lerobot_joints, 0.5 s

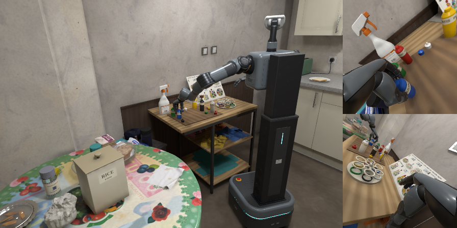R joints 55 26 -22 38 93 -72 -78, 707 -160 135, 7 28 -96, 26 92 29, 96, tips 17 -13 122, 29 106 123, 6 107 125, -18 107 121. L joints -37 75 -1 104 32 -29 57, 400 581 76, 1 0 -100, -91 -42 -1, 32, tips 17 -21 123, 26 -70 125, 6 -69 124, -13 -40 63. Torso joints 745. Base. Camera -1325 985 762, 91 -18 -37, -21 -98 -5
{"right_j1.pos": 55.2, "right_j2.pos": 26.2, "right_j3.pos": -22.4, "right_j4.pos": 38.1, "right_j5.pos": 92.6, "right_j6.pos": -71.7, "right_j7.pos": -77.8, "right_grip.pos": 100, "right_thumb_x.pos": 16.7, "right_thumb_y.pos": -12.8, "right_thumb_z.pos": 121.7, "right_index_x.pos": 29.1, "right_index_y.pos": 106.4, "right_index_z.pos": 123.3, "right_middle_x.pos": 5.6, "right_middle_y.pos": 106.9, "right_middle_z.pos": 124.8, "right_ring_x.pos": -18.0, "right_ring_y.pos": 107.3, "right_ring_z.pos": 121.0, "left_j1.pos": -36.7, "left_j2.pos": 74.6, "left_j3.pos": -1.2, "left_j4.pos": 104.1, "left_j5.pos": 32.1, "left_j6.pos": -29.5, "left_j7.pos": 57.4, "left_grip.pos": 34, "left_thumb_x.pos": 16.6, "left_thumb_y.pos": -20.7, "left_thumb_z.pos": 123.4, "left_index_x.pos": 25.6, "left_index_y.pos": -69.9, "left_index_z.pos": 124.7, "left_middle_x.pos": 5.6, "left_middle_y.pos": -69.5, "left_middle_z.pos": 124.2, "left_ring_x.pos": -13.2, "left_ring_y.pos": -40.4, "left_ring_z.pos": 63.4, "t1.pos": 745.5, "forward.pos": 0.0, "left.pos": 0.0, "turn_left.pos": 0.0}

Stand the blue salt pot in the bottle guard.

{"right_j1.pos": 55.4, "right_j2.pos": 25.9, "right_j3.pos": -22.3, "right_j4.pos": 37.4, "right_j5.pos": 92.4, "right_j6.pos": -71.7, "right_j7.pos": -78.2, "right_grip.pos": 99, "right_thumb_x.pos": 16.8, "right_thumb_y.pos": -12.9, "right_thumb_z.pos": 122.3, "right_index_x.pos": 29.1, "right_index_y.pos": 106.5, "right_index_z.pos": 123.3, "right_middle_x.pos": 5.6, "right_middle_y.pos": 107.1, "right_middle_z.pos": 124.8, "right_ring_x.pos": -18.5, "right_ring_y.pos": 107.2, "right_ring_z.pos": 121.0, "left_j1.pos": -50.9, "left_j2.pos": 78.0, "left_j3.pos": 22.9, "left_j4.pos": 117.0, "left_j5.pos": 46.1, "left_j6.pos": -39.6, "left_j7.pos": 50.1, "left_grip.pos": 18, "left_thumb_x.pos": 18.5, "left_thumb_y.pos": -37.1, "left_thumb_z.pos": 120.6, "left_index_x.pos": 24.6, "left_index_y.pos": -60.9, "left_index_z.pos": 122.7, "left_middle_x.pos": 5.6, "left_middle_y.pos": -61.9, "left_middle_z.pos": 122.0, "left_ring_x.pos": -13.2, "left_ring_y.pos": -40.4, "left_ring_z.pos": 59.8, "t1.pos": 747.2, "forward.pos": 0.1, "left.pos": 0.0, "turn_left.pos": 0.0}
